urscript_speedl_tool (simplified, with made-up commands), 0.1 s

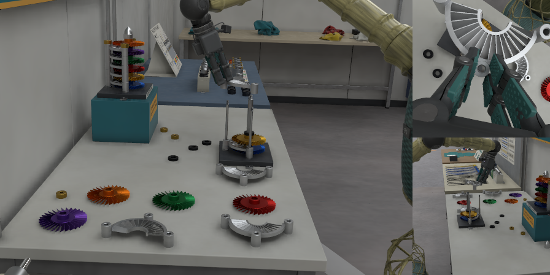R 59 304 1591, 39 91 11, 25 1 -97, 18. Base. Camera 579, 1 30 95, 100 -3 0

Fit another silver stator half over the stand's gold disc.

speedl(in_tool([0.122, -0.117, 0.079, -0.27, 0.00, 0.63]), a=5)
rq_move(255)
set_base([0.000, 0.000, 0.00])
